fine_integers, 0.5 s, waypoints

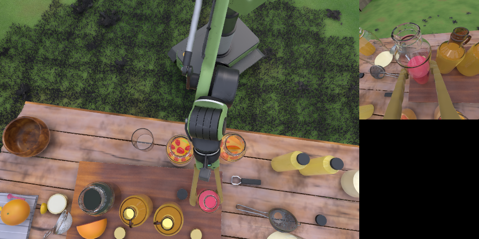R 813 707 214, 39 59 -71, 84 -55 0, 61. Camera 853 628 959, -16 -21 -97, -80 60 0
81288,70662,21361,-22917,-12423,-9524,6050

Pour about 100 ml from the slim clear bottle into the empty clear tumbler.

82646,66434,25624,-22576,-12743,-9452,4053
